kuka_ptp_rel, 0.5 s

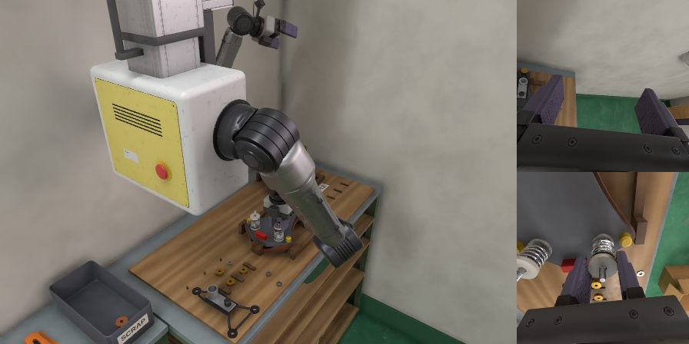R joints 25 20 -65 102 31 -95 58, 360 -47 136, 0 0 -100, 12 -99 0, 35. L joints 59 13 -17 109 34 -90 43, 624 128 691, 82 -42 -39, -20 -85 49, 94. Torso joints 634. Base. Camera -518 -653 972, 68 53 -51, 61 -79 -1

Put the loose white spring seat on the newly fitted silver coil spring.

R: PTP_REL {A1 -0.22, A2 -0.07, A3 -0.13, A4 -0.73, A5 -0.27, A6 0.73, A7 -0.25}
R: GRIP(49.6)
